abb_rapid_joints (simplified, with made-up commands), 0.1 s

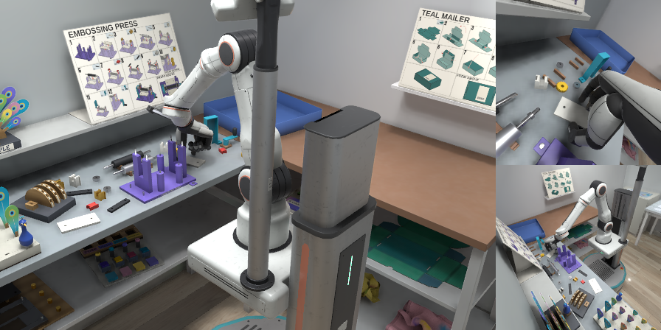R joints 8 12 122 -68 44 102, 580 -172 19, 14 4 -99, 25 -97 0, 36, tips 22 26 165, 21 107 166, 9 62 106, -15 57 94, -31 56 85. Torso joints 401. Base. Camera -752 971 889, 60 -66 -46, -73 -68 2
MoveAbsJ [7.7,11.8,121.8,-67.6,44.4,102.2], v10, fine, tool0;
g_MoveTo 36.3;
Set_thumb [21.6,26.5,165.1];
Set_index [21.3,106.6,166.3];
Set_middle [8.8,61.5,105.8];
Set_ring [-14.5,57.1,94.0];
Set_little [-30.7,55.7,84.9];
Set_torso [400.8];
Set_base [0.0,0.0,0.0];

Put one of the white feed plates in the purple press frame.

MoveAbsJ [8.0,12.2,122.2,-68.3,43.0,102.6], v30, fine, tool0;
g_MoveTo 37.1;
Set_thumb [21.7,26.2,165.1];
Set_index [21.2,106.5,166.3];
Set_middle [8.8,61.5,105.9];
Set_ring [-14.6,57.1,94.0];
Set_little [-30.3,55.7,85.0];
